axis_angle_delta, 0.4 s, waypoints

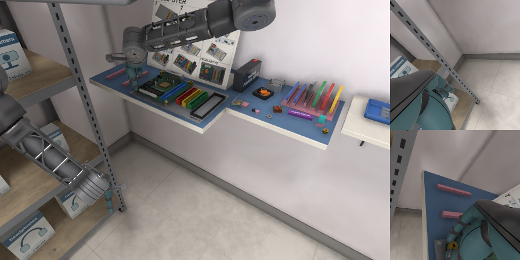R 392 82 912, 0 0 -100, 88 47 0, 10, tips 15 33 124, 23 57 126, 6 59 125, -10 40 66. L 76 111 632, -1 0 -100, -88 -48 1, 96, tips 15 12 123, 21 -106 124, 4 -106 125, -13 -107 122. Camera -372 -267 1364, 76 11 -64, 15 -99 0

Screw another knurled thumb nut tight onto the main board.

right position: 0.0 0.0 0.0; rotation: 0.01 0.00 -1.00 49.4; gripper: 0.0; thumb: 0.3 2.3 -0.9; index: -0.2 -1.1 -0.5; middle: -0.1 -1.1 -0.6; ring: 0.0 0.0 -0.4
left position: -0.1 0.1 0.0; rotation: 0.52 0.85 -0.05 0.1
